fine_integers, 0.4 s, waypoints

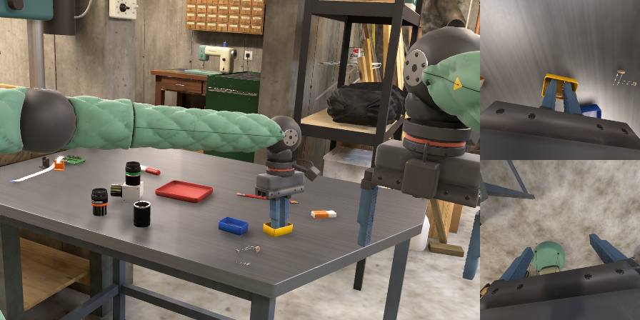R 692 -346 1030, 0 0 -100, 0 -100 0, 110. L 1052 26 841, -4 -10 -99, -95 30 1, 15. Camera 155 -450 1260, 80 54 -26, 57 -82 7
69204,-34587,103018,-31410,-14,34,11000,105221,2612,84053,18014,-24643,860,1450

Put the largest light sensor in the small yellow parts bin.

69102,-34646,103044,-31419,6,19,11000,105177,2579,83775,18534,-25341,-25,1400
